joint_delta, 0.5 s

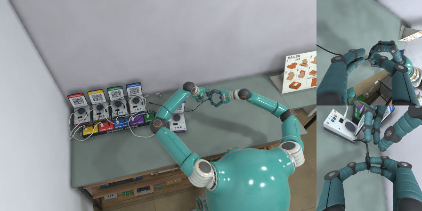R joints 73 54 -42 103 -105 48 -140, 595 -29 185, 45 71 -55, 77 1 64, 5, tips 0 -13 129, 12 9 131, -12 9 131. L joints 100 54 -62 87 -76 60 -31, 588 10 224, 18 -62 -76, 3 -77 64, 19, tips 0 18 145, 12 -17 147, -12 -18 147. Torso joints 436. Base. Camera -256 503 1388, 58 -12 -80, -21 -98 -1

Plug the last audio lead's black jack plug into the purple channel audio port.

R500500500500501500499495t500506496i500497498m500495498 L533470461527426519468499t500500500i500500500m500502499 B500500500
